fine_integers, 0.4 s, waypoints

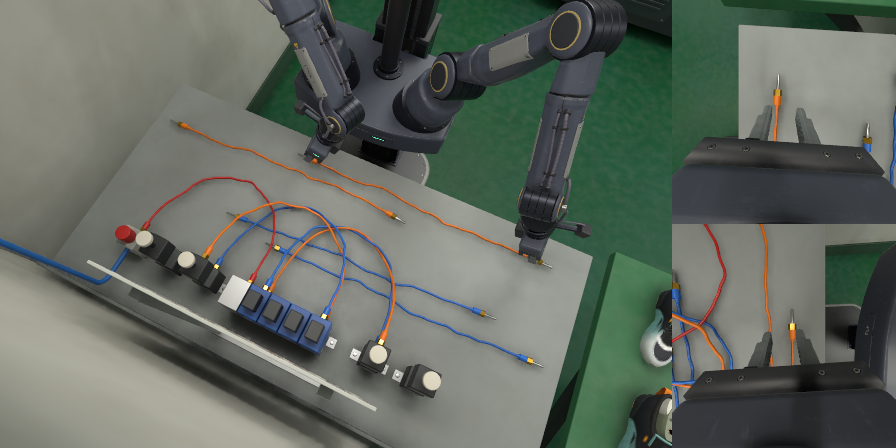R 327 -71 82, 3 -39 -92, -100 -4 -2, 34. L 339 541 75, 2 39 -92, 100 -5 0, 34. Base. Camera 812 226 1060, -32 -15 -94, -43 90 0
32744,-7124,8157,20484,-19670,4366,3377,33918,54078,7537,-20594,-19563,-4201,3374,0,0,0

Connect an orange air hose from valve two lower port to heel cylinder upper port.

31471,-6663,4242,20051,-19948,4018,3377,32842,55407,4228,-20297,-19826,-4162,3374,-20,-9,-3
